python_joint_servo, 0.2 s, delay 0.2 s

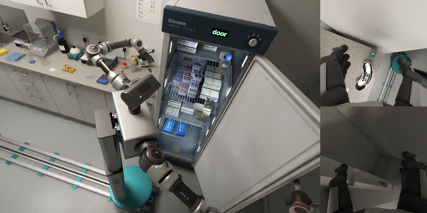R joints 69 64 -45 48 -63 58 -109, 739 -613 398, 84 37 -40, 10 -83 -55, 126, tips 0 -75 145, 23 74 147, 0 74 147, -23 74 147. L joints 63 127 -63 108 -56 65 -127, 338 592 356, 47 -16 -87, -31 -95 0, 118, tips 0 68 145, 23 -67 147, 0 -67 146, -23 -67 146. Torso joints 821. Base. Camera -91 -614 1242, 29 61 -74, 94 -33 9
right.servo_j([1.198, 1.120, -0.778, 0.837, -1.101, 1.004, -1.909])
right.gripper.move(0.126)
right.move_thumb(0.000, -0.075, 0.145)
right.move_index(0.023, 0.074, 0.147)
right.move_middle(0.000, 0.074, 0.147)
right.move_ring(-0.023, 0.074, 0.147)
left.servo_j([1.097, 2.209, -1.096, 1.889, -0.980, 1.131, -2.213])
left.gripper.move(0.118)
left.move_thumb(0.000, 0.068, 0.145)
left.move_index(0.023, -0.067, 0.147)
left.move_middle(0.000, -0.067, 0.146)
left.move_ring(-0.023, -0.067, 0.146)
torso.move(0.821)
base.move(0.000, 0.000, 0.000)

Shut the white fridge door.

right.servo_j([1.111, 1.260, -0.754, 1.039, -1.042, 1.134, -1.954])
right.move_thumb(0.000, -0.076, 0.145)
left.servo_j([1.097, 2.208, -1.096, 1.887, -0.981, 1.131, -2.214])
